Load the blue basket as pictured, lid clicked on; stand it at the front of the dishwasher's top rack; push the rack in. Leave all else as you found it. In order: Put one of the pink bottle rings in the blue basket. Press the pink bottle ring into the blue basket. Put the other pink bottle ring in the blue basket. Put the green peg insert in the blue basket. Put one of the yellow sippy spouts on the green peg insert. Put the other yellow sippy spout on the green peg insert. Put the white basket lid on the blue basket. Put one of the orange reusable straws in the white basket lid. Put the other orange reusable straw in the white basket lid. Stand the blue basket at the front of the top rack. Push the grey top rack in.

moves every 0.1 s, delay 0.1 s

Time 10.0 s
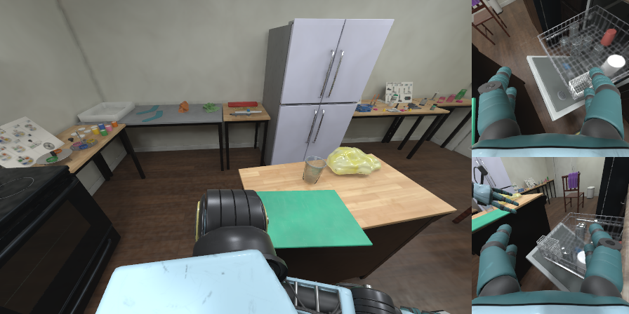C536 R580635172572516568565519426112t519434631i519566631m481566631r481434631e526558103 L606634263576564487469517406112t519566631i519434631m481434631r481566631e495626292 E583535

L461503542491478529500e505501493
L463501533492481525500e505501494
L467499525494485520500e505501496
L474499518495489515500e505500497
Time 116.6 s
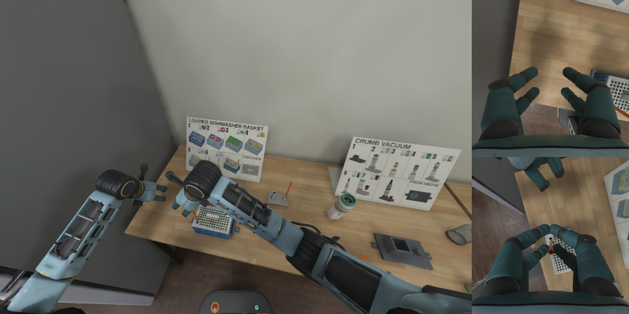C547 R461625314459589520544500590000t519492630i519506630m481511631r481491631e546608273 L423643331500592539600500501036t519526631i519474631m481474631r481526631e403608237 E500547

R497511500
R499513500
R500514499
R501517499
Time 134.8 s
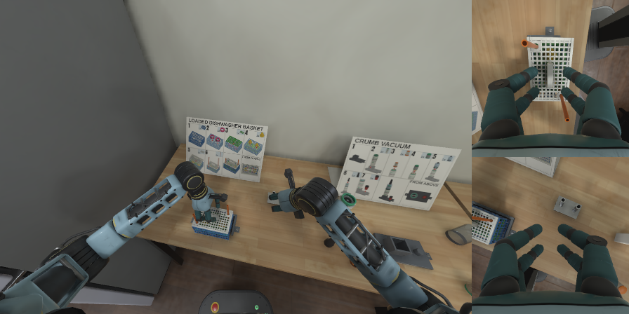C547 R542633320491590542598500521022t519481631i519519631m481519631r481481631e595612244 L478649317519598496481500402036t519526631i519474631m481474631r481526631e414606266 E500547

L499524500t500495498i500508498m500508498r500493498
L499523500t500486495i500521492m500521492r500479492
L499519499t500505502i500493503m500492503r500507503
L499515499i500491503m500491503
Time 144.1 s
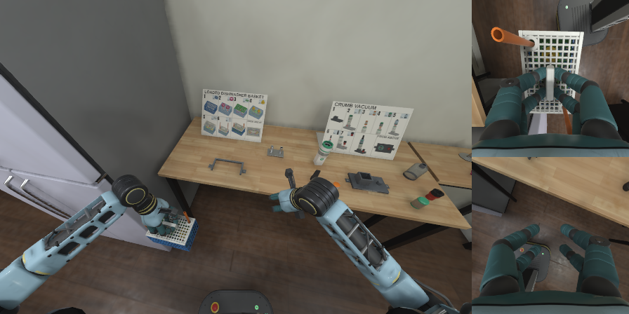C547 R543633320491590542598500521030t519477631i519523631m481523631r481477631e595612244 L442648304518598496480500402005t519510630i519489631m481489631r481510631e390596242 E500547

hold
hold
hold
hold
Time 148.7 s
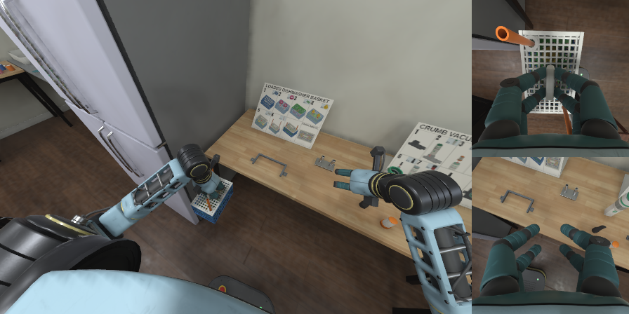C549 R588607321509577564599500486030t519477631i519523631m481523631r481477631e600607224 L479634325508598517590500456005t518510630i519489630m481489631r481510631e415608277 E520549

B495513516
B492520524
B489527531
B486533538
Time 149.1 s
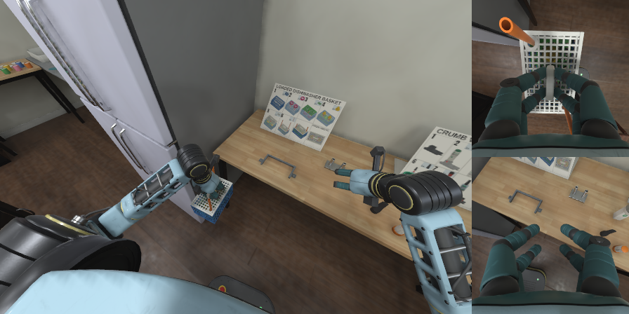C549 R587607321509577564599500486030t519477631i519523631m481523631r481477631e600607223 L478634325508598517590500456005t518510630i519489630m481489631r481510631e416608278 E520549

B483538544
B480543551
B478548557
R498499498 B476552562
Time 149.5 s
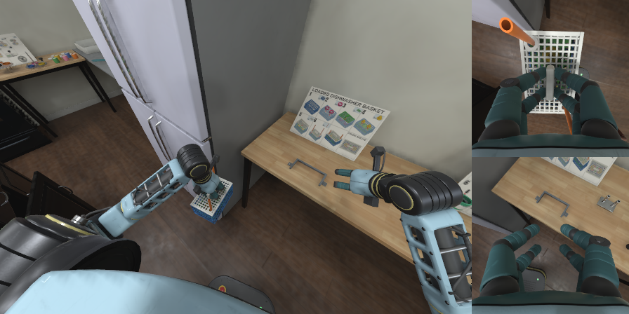C549 R588607321509577564599500486030t519477631i519523631m481523631r481477631e602607222 L479634325508598517590500456005t518510630i519489630m481489631r481510631e418608278 E520549

B474556567
B472559571
B470562574
B469564577
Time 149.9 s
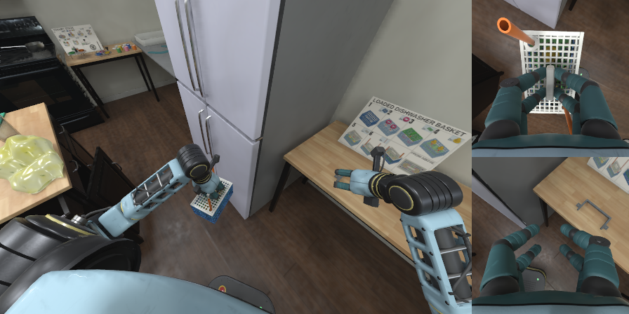C549 R588607321509577564599500486030t519477631i519523631m481523631r481477631e603607221 L479634325508598517590500456005t518510630i519489630m481489631r481510631e420608278 E520549

B468566579
B468567580
B468567581
B468567581
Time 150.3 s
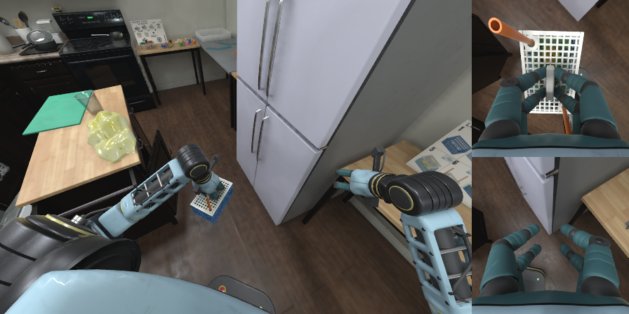C549 R588607321509577564599500486030t519477631i519523631m481523631r481477631e604607220 L479634325509598517590499456005t518510630i519489630m481489631r481510631e421608279 E520549

B468566580
B469565578
B470563575
B471561572
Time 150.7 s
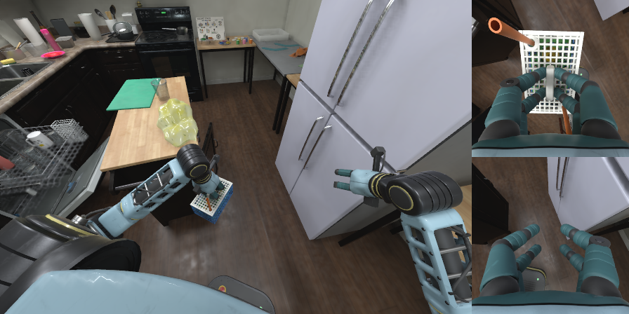C549 R588607321509577564599500486030t519477631i519523631m481523631r481477631e604607221 L479634325509598517590499456005t518510630i519489630m481489631r481510631e421608278 E520549

B473557569
B475554564
B477549559
B479545553
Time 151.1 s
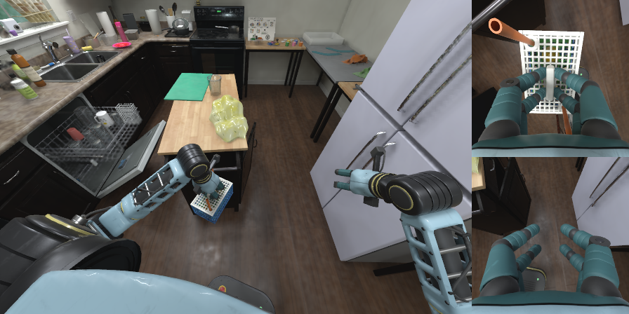C549 R588607321509577564599500486030t519477631i519523631m481523631r481477631e604607222 L480634325509598517590499456005t518510630i519489630m481489631r481510631e420608278 E520549

B482540547
B485535540
B488528534
B491522527
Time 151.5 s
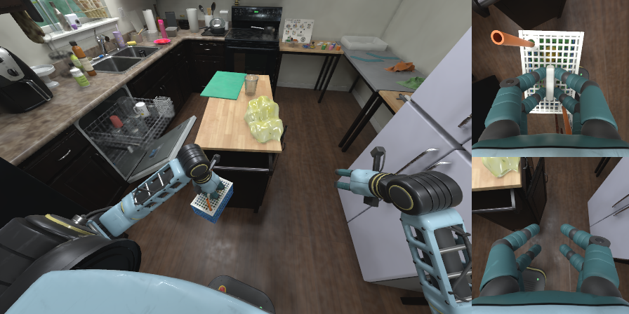C549 R588607321509577564599500486030t519477631i519523631m481523631r481477631e603607223 L480634325509598517590499456005t518510630i519489630m481489631r481510631e419608278 E520549

B493516519
B496510511
B499505504
B503507499
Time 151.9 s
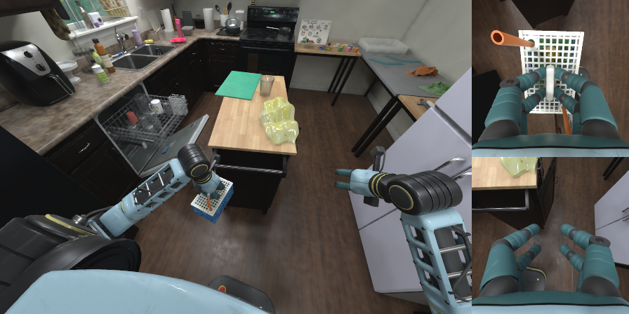C549 R588607321509577564599500486030t519477631i519523631m481523631r481477631e601607224 L480634325509598517590499456005t518510630i519489630m481489631r481510631e417608277 E520549

B507515497
B511526495
B514536494
B518545492
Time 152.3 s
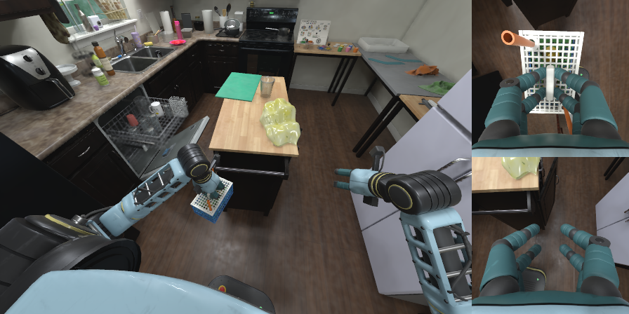C549 R587607322509576564599500486030t519477631i519523631m481523631r481477631e600607225 L478634326508598517590500456005t518510630i519489630m481489631r481510631e414608277 E520549

B521552491
B523558490
B524561490
B526563490
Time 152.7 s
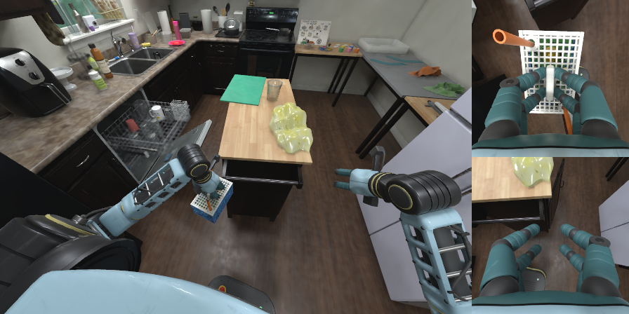C549 R588607321509577564599500486030t519477631i519523631m481523631r481477631e603607223 L479634325508598517590500456005t518510630i519489630m481489631r481510631e417608275 E520549

B526564490
B525563489
B524559490
B522554491
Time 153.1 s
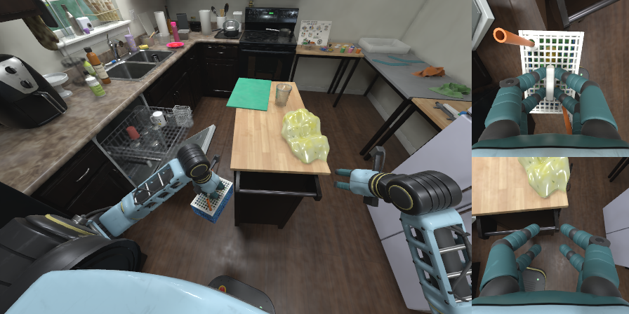C549 R588607321509577564599500486030t519477631i519523631m481523631r481477631e603607222 L479634325509598517590499456005t518510630i519489630m481489631r481510631e418608274 E520549

B519547492
B516539493
Lt500475486i500542464m500541467r500462471 B512530495
B508521496
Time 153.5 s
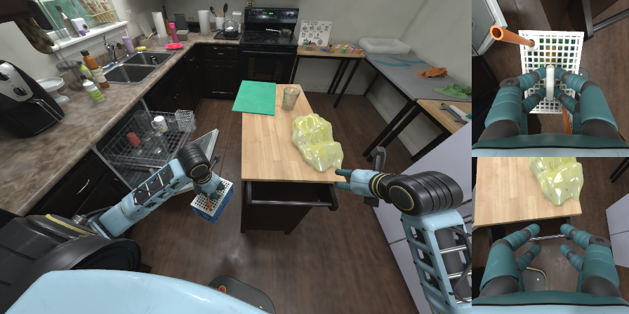C549 R588607321509577564599500486030t519477631i519523631m481523631r481477631e602607222 L480634325509598516590499456005t518510630i519489630m481489631r481510631e417608275 E520549

B504511498
hold
hold
hold
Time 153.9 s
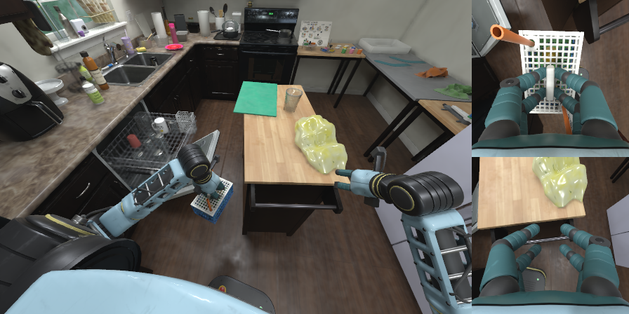C549 R588607321509577564599500486030t519477631i519523631m481523631r481477631e601607223 L480634325509598517590499456005t518511630i519490630m481489631r481510631e416608277 E520549

hold
hold
hold
hold
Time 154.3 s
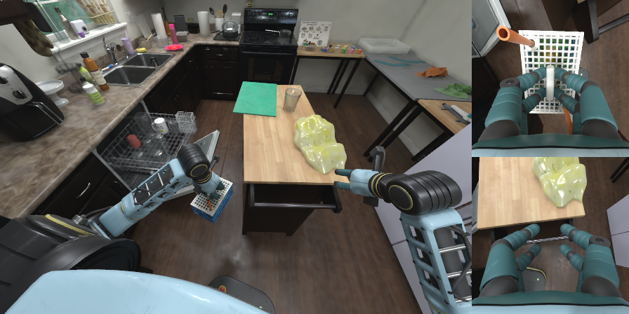C549 R588607321509577564599500486030t519477631i519523631m481523631r481477631e600607224 L479634325508598517590500456005t518511630i519490630m481489631r481510631e415608277 E520549

hold
hold
hold
hold
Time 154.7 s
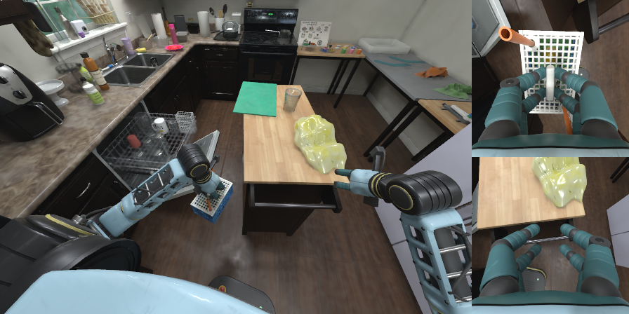C549 R588607321509577564599500486030t519477631i519523631m481523631r481477631e600607224 L479634325508598517590500456005t518511630i519490630m481489631r481510631e415608277 E520549

hold
hold
L502499505500512500500
L504499512500524500500
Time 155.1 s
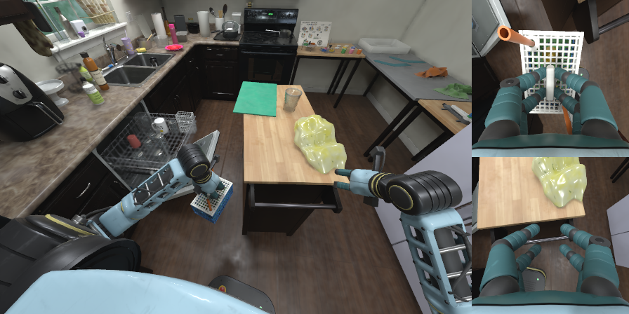C549 R588607321509577564599500486030t519477631i519523631m481523631r481477631e600607224 L479634325509598517590500456005t518511630i519490630m481489631r481510631e415608277 E520549

L505499517500533500500
L505498519500535500500
L506498519501536500500
L506498519501536500500
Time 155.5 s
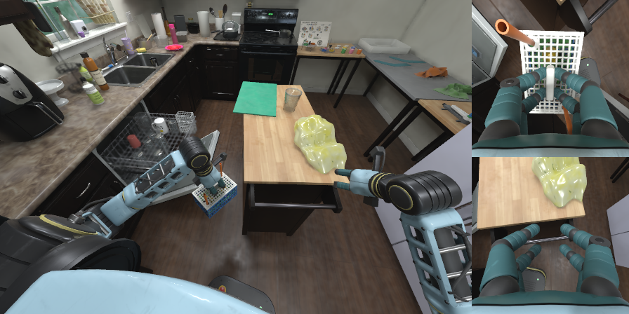C549 R588607321509577564599500486030t519477631i519523631m481523631r481477631e600607224 L481634331513598512568500427005t518511630i519490630m481489631r481510631e414605282 E520549

L506498518501536500500
L505498518500535500500
L505498516500531500500
L504498512500525500500
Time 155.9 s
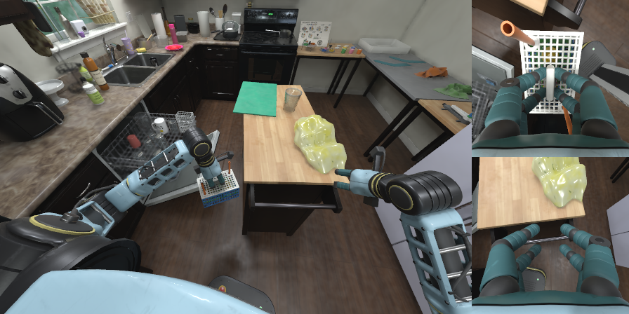C549 R588607321509577564599500486030t519477631i519523631m481523631r481477631e600607224 L483634337517598506532500405005t518511630i519490630m481489631r481510631e415601289 E520549

L503498507501516499500
L501498503501509499500
L500498501
L500498500500502500500
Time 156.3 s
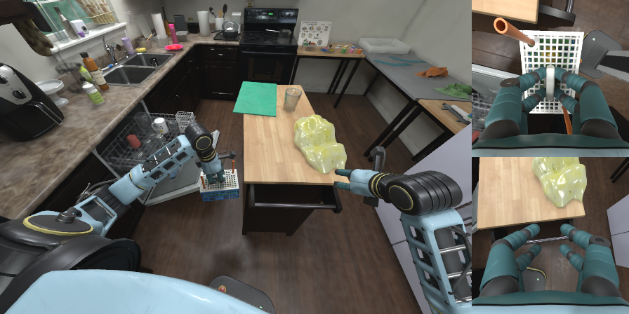C549 R588607321509577564599500486030t519477631i519523631m481523631r481477631e600607224 L484634340518598503513501401005t518511630i519490630m481489631r481510631e416600292 E520549

hold
hold
L500499499
hold
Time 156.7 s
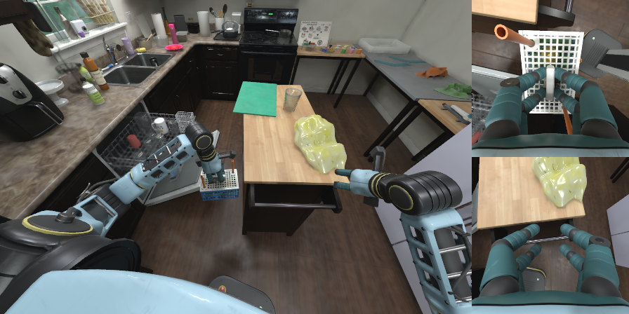C549 R588607321509577564599500486030t519477631i519523631m481523631r481477631e600607224 L484634340518598502512500401005t518511630i519490630m481489631r481510631e417599293 E520549

hold
hold
hold
Le512513493
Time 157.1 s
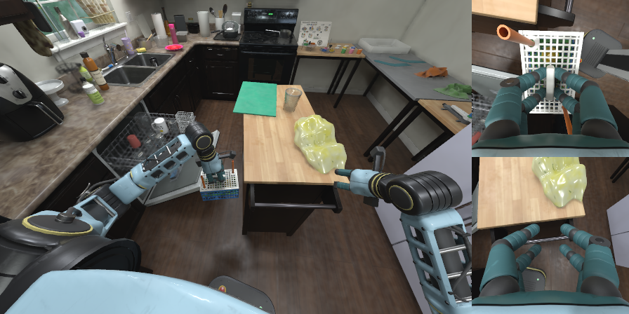C549 R588607321509577564599500486030t519477631i519523631m481523631r481477631e600607224 L484634340518598502512500401005t518511630i519490630m481489631r481510631e417599293 E520549

Le524524486
Le534531480
L500499498e539530479
Le542527479
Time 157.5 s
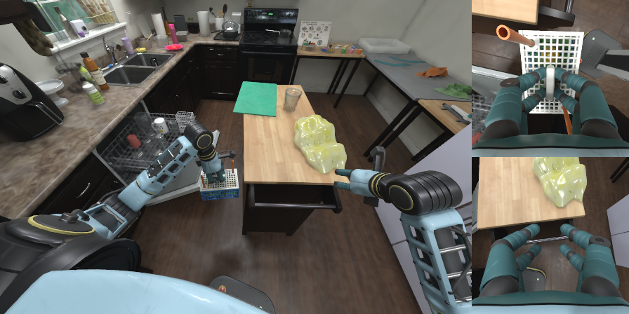C549 R588607321509577564599500486030t519477631i519523631m481523631r481477631e600607224 L484634341519598502512500401005t518511630i519490630m481489631r481510631e422605289 E520549

Le535520483
hold
hold
hold
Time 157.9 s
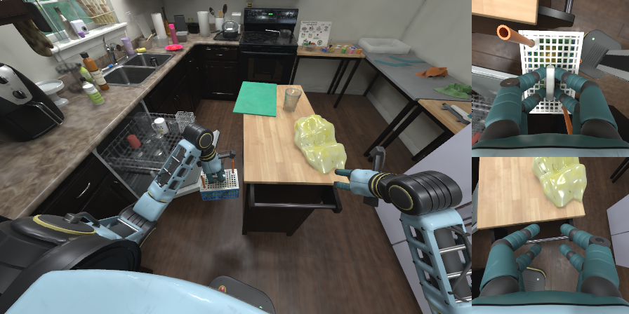C549 R588607321509577564599500486030t519477631i519523631m481523631r481477631e600607224 L484634340518598502512500401005t518511630i519490630m481489631r481510631e434613283 E520549

hold
hold
B501501501
B506506504
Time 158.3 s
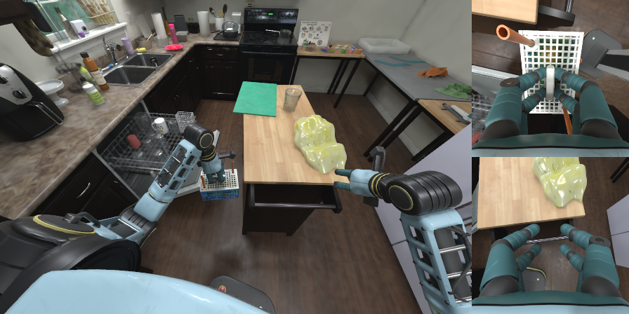C549 R588607321509577564599500486030t519477631i519523631m481523631r481477631e600607224 L484634340518598502512500401005t518511630i519490630m481489631r481510631e434613283 E520549

B512514508
B519523512
B526530516
B532537520
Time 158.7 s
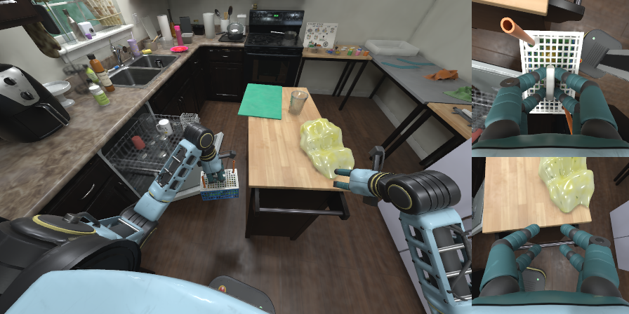C549 R587607322509576564599500486030t519477631i519523631m481523631r481477631e600607224 L484634341518598503512501401005t518511630i519490630m481489631r481510631e435613283 E520549

B536542524
B540547526
B543550528
B545553529
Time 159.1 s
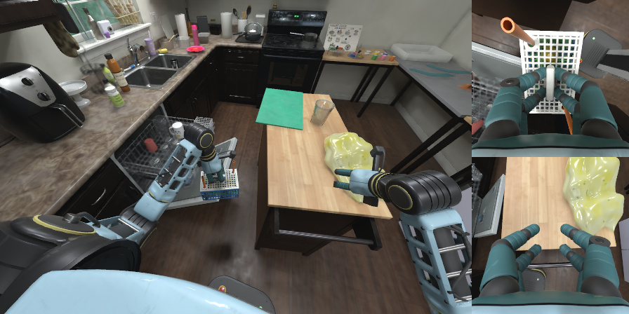C549 R588607321509577564599500486030t519477631i519523631m481523631r481477631e601607221 L484634341518598503512500401005t518511630i519490630m481489631r481510631e436613281 E520549

B545554529
B544553529
B543551528
B541547526
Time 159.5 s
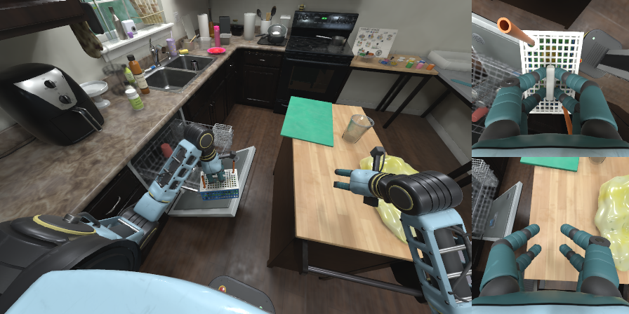C549 R588607321509577564599500486030t519477631i519523631m481523631r481477631e602607219 L484634340518598502512500401005t518511630i519490630m481489631r481510631e437613280 E520549

B537543524
B532538521
B527531517
B521524513
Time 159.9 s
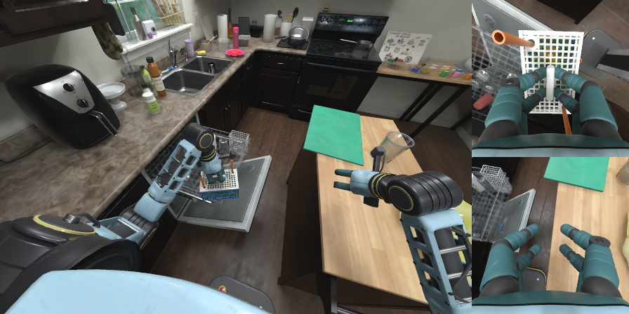C549 R588607320509577564599500486030t519477631i519523631m481523631r481477631e601607220 L484634340518598502512500401005t518511630i519490630m481489631r481510631e436613280 E520549

B514516509
B507508505
B506503500
B513504496
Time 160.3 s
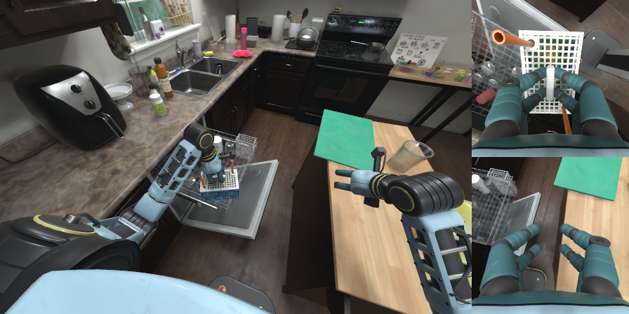C549 R588607320509577564599500486030t519477631i519523631m481523631r481477631e601607222 L485634340518598502512500401005t518511630i519490630m481489631r481510631e435613281 E520549

B525507494
B537510492
B545513490
B550514488
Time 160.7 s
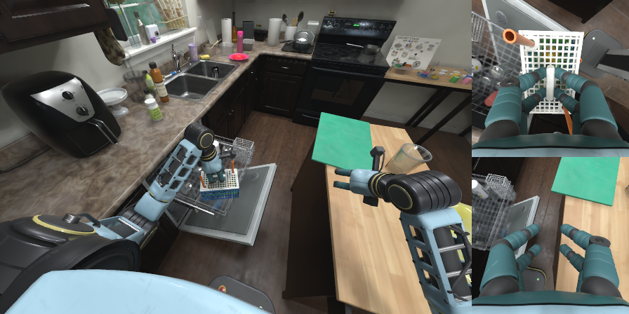C549 R588607322509576564599500486030t519477631i519523631m481523631r481477631e600607224 L484634341518598503512501401005t518511630i519490630m481489631r481510631e434613282 E520549

B551514488
B548514489
B541512490
B532509492
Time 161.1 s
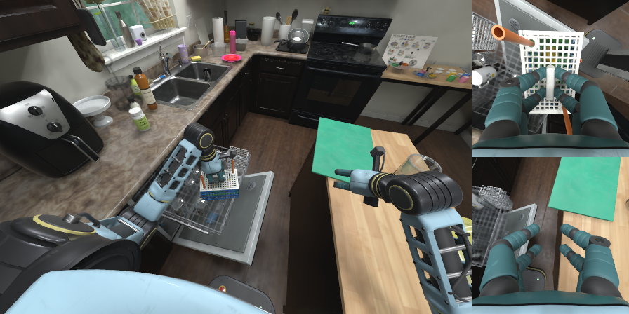C549 R588607320509577564599500486030t519477631i519523631m481523631r481477631e600607221 L484634340518598502512500401005t518511630i519490630m481489631r481510631e434613279 E520549

B520506495
B508503498
hold
hold
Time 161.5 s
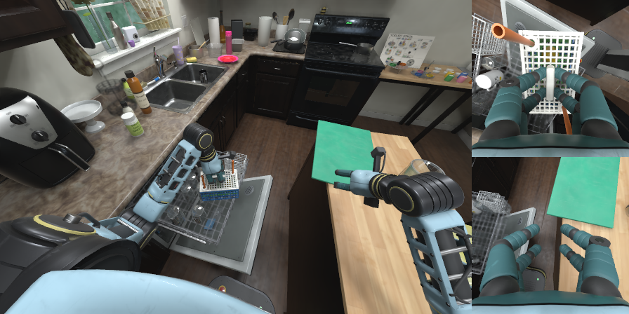C549 R588607320509577564599500486030t519477631i519523631m481523631r481477631e600607222 L484634339518598502512500401005t518511630i519490630m481489631r481510631e434613281 E520549

hold
hold
hold
Li499542463m499540468r499462472
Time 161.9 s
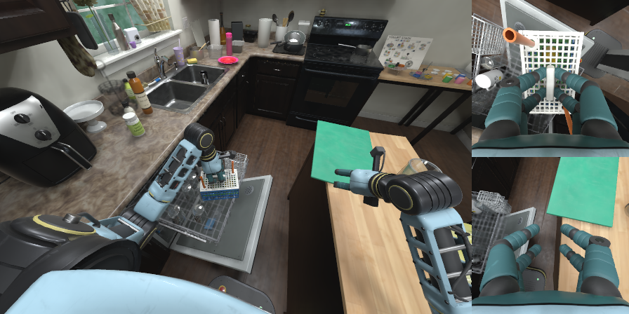C549 R588607321509577564599500486030t519477631i519523631m481523631r481477631e600607224 L484634341518598502512500401005t518511630i519490630m481489631r481510631e434613283 E520549

hold
hold
hold
hold
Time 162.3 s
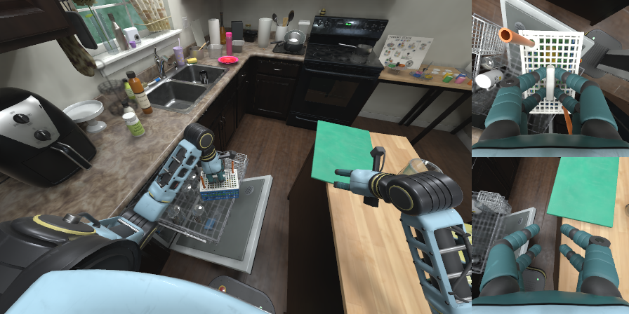C549 R588607321509576564599500486030t519477631i519523631m481523631r481477631e600607224 L484634340518598503512500401005t518511630i519490630m481489631r481510631e434613283 E520549

hold
hold
hold
hold
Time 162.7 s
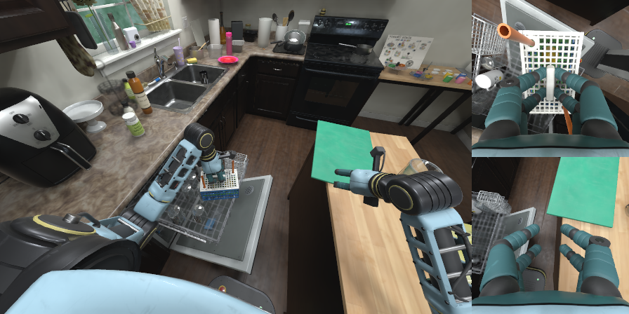C549 R588607321509577564599500486030t519477631i519523631m481523631r481477631e600607224 L484634340518598502512500401005t518511630i519490630m481489631r481510631e434613283 E520549

hold
hold
hold
hold
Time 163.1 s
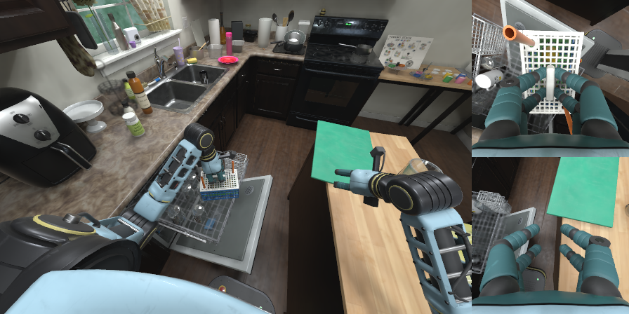C549 R588607321509577564599500486030t519477631i519523631m481523631r481477631e600607224 L484634340518598503512500401005t518511630i519490630m481489631r481510631e434613283 E520549

hold
hold
hold
hold
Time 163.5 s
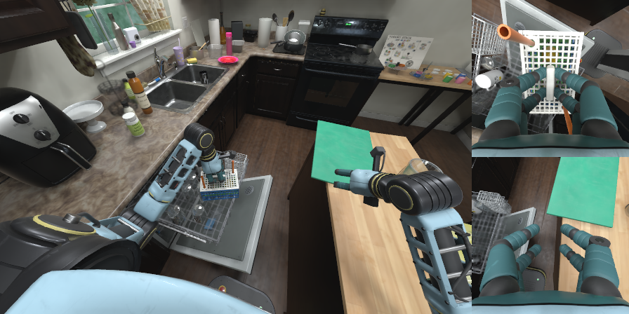C549 R588607321509577564599500486030t519477631i519523631m481523631r481477631e600607224 L484634340518598503512500401005t518511630i519490630m481489631r481510631e434613283 E520549

hold
hold
hold
R500504499e500504501 L499503499e501504501
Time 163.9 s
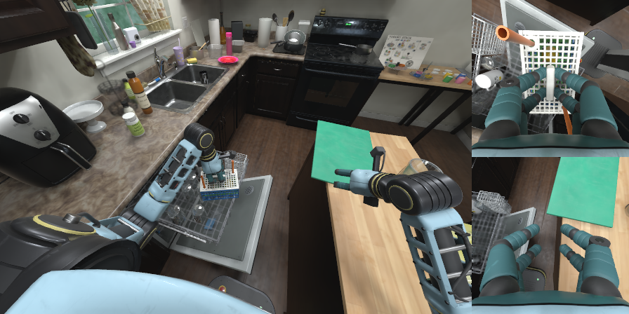C549 R588607321509577564599500486030t519477631i519523631m481523631r481477631e600607224 L484634340518598502512500401005t518511630i519490630m481489631r481510631e434613283 E520549

R500512499e500512501 L499511499e501512501
R500521499e500521500 L500521499e500520500
R499528499e499526499 L500528499e500525500
R499531499e499528498 L500530499e500527499
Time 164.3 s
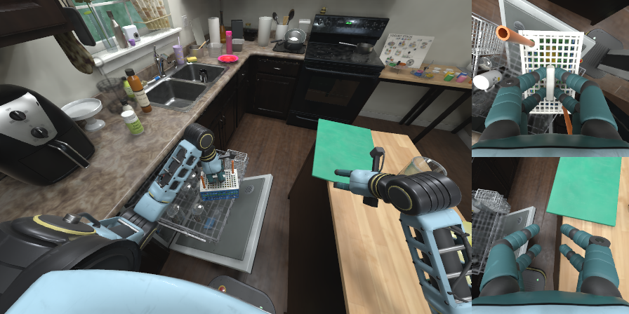C549 R588607321509577564599500486030t519477631i519523631m481523631r481477631e600606224 L484635341518598502512500401005t518511630i519490630m481489631r481510631e434612283 E520549

R499529498e499527499 L499528499e500527500
R500522498e501526502 L499522498e501526502
R500513498e501519504 Le501519503
R500505499 L500504499
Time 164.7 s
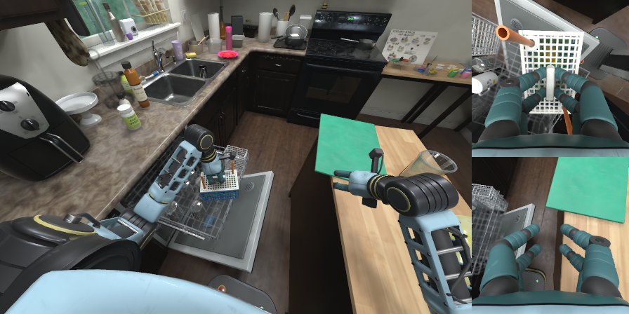C549 R588608321509577564599500486030t519477631i519523631m481523631r481477631e600606223 L484635340518598502512500401005t518511630i519490630m481489631r481510631e434612282 E520549

hold
hold
hold
L499501506500490500500e496497504
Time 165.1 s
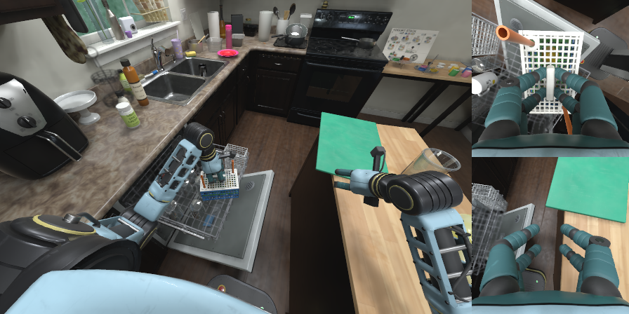C549 R588607321509577564599500486030t519477631i519523631m481523631r481477631e600607224 L484634340518598502512500401005t518511630i519490630m481489631r481510631e434613283 E520549

L498504513500479500500e492494508
L498505519500471500500e493493510
L498506520500469499500e500496507
L498506521501469499500
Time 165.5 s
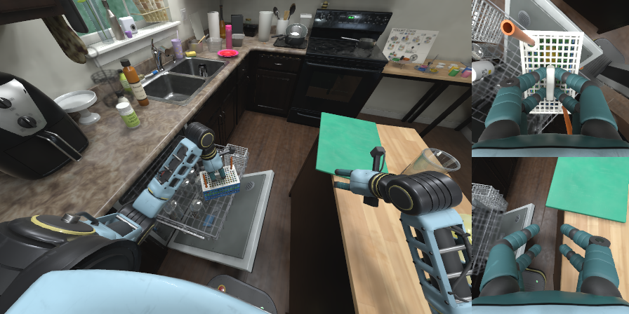C549 R588607321509577564599500486030t519477631i519523631m481523631r481477631e600607224 L484636345517598506535500406005t518511630i519490630m481489631r481510631e433612285 E520549

L498507520501469500500
L499509520501469500500
L499511520501468500500
L499512521501468500500
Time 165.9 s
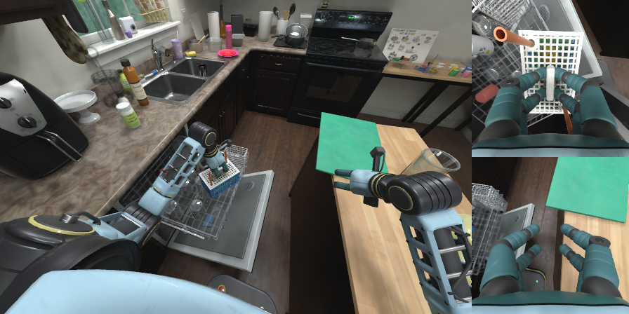C549 R588607321509577564599500486030t519477631i519523631m481523631r481477631e600607224 L483639353514598512566500425005t518511630i519490630m481489631r481510631e436612286 E520549

L499514521501468500500
L499515519501469500500
L499518517501470500500
L499523513501478500500
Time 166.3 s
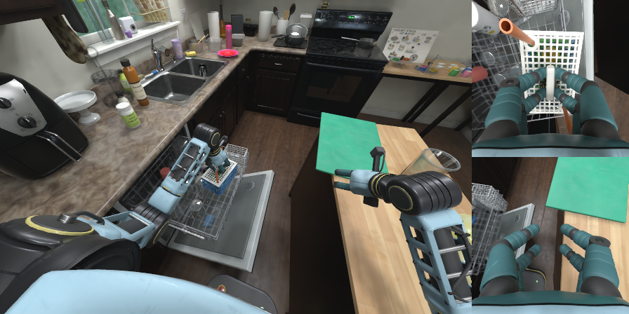C549 R588607321509577564599500486030t519477631i519523631m481523631r481477631e600607224 L483644360509598516589500454005t518511630i519490630m481489630r481510631e442612287 E520549

L499529509501487500500
L499529505
L499525501501498500500
L499517499
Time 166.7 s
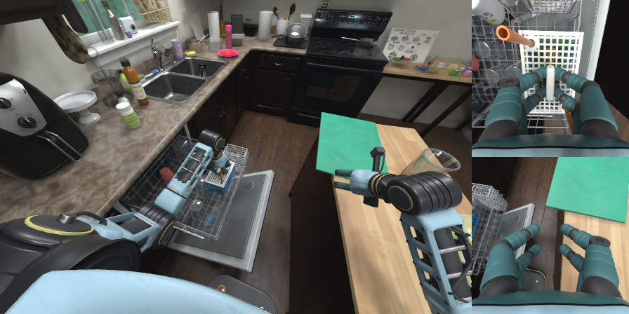C549 R588607321509577564599500486030t519477631i519523631m481523631r481477631e600607224 L483654364506598518595500469005t518511630i519490630m481489630r481510631e446613286 E520549

L500510498
hold
L500501499
hold
